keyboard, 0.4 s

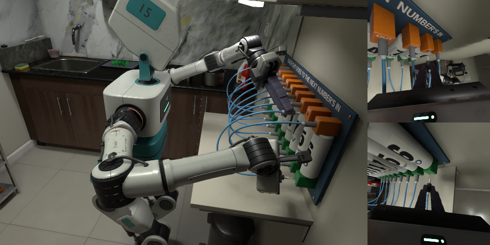R 301 463 526, 51 68 52, -11 66 -75, 13. L 313 278 605, 31 54 -78, -9 -80 -59, 13. Base. Camera 582, 2 48 88, 100 -4 0

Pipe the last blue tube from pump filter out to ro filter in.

R> d20 r3 s1 x13 L> d19 r2 s6 l1 x13
